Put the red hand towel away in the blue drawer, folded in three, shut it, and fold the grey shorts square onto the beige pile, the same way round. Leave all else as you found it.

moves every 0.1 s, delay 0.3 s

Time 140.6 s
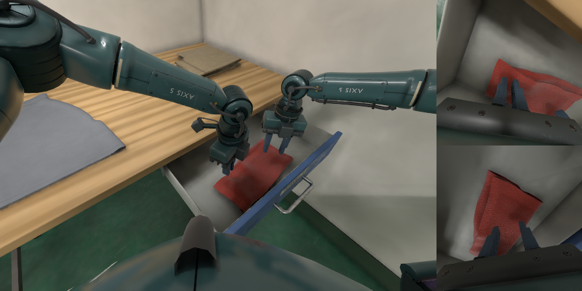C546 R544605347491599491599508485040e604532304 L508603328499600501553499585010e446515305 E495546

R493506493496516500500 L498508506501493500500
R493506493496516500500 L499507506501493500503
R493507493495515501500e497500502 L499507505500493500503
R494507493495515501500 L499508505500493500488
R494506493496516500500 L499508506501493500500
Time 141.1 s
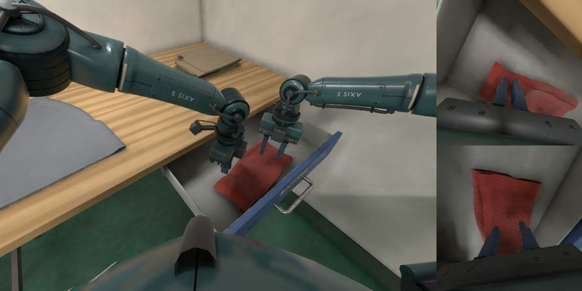C546 R541607344487599488589506455040e604533305 L507606331499600502543499590010e447517305 E495546

R494506492496516500500 L499507506501493501500
R493506492496516500500 L498507506500493501500e504501500
R494507493496515501500 L498508505500494500500
R496508496497509501500 L499509503501496500500
R499510499 L500511501
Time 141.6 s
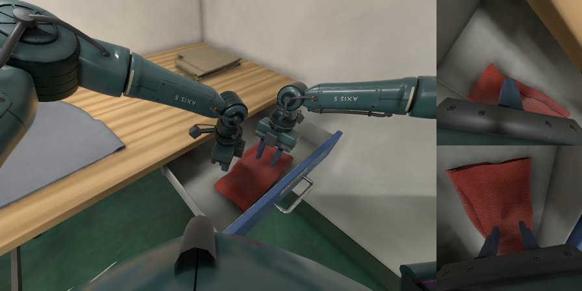C546 R537610340482597484572502431040e603533305 L507609334498600502531498595000e448519306 E495546

R500510500 L501511500
R500510500 L501510499
R500507500 L502506496
R500503500 L504502493
R500502500 L506500492
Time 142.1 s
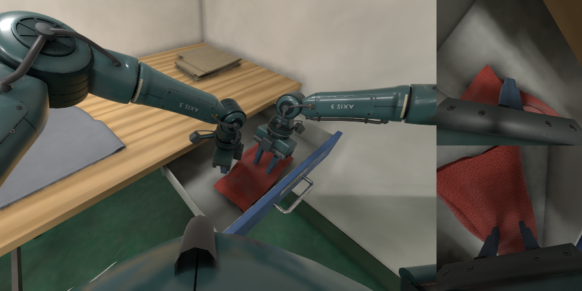C546 R536616338480596483564500423040e603536305 L507616335497600503526498597000e450522307 E495546

R500502500 L507500491
R500502500 L507500491
R500502500 L506500492
R500502500 L503502495
R500502500 L501504498
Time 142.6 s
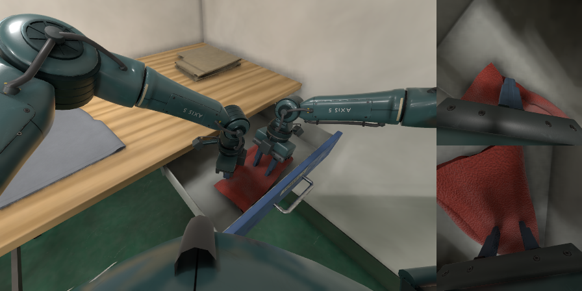C546 R536617338480596483564500423040e603537305 L509616331497600503526498597000e452521306 E495546

R500502500 L500505500
L500504500
L500503500
hold
hold
